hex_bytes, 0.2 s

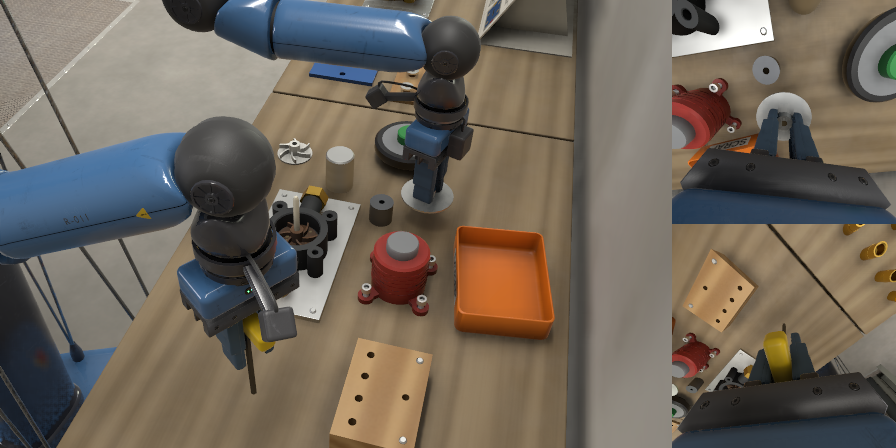R -78 552 400, 0 100 0, -79 0 -61, 22. L 143 645 745, 0 100 0, 55 0 83, 20. Base. Camera 711, 1 70 72, 100 -2 0

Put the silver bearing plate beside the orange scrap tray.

800800800800800800FFF703945934800800800FFF800800800
